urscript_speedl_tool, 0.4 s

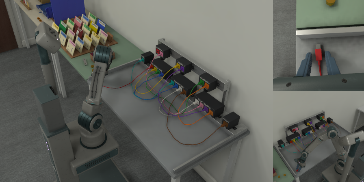R -308 1260 1752, -28 87 41, 82 0 57, 29. Base. Camera 1279, -1 62 79, 100 2 0

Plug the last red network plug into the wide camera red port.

speedl(in_tool([-0.004, 0.001, 0.012, 0.00, 0.00, 0.00]), a=5)
rq_move(255)
set_base([0.000, 0.000, 0.000])
